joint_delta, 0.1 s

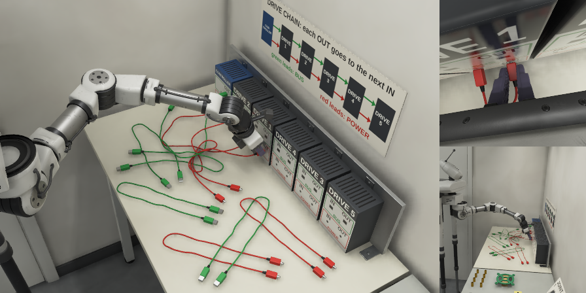R joints -50 96 100 85 -77 -58 -44, 918 89 55, 48 2 -88, 5 -100 0, 14. Torso joints 616. Base. Camera 337 -820 1053, 32 66 -68, 90 -43 1

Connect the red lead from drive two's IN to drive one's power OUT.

R509494500484507509504486 B500500500
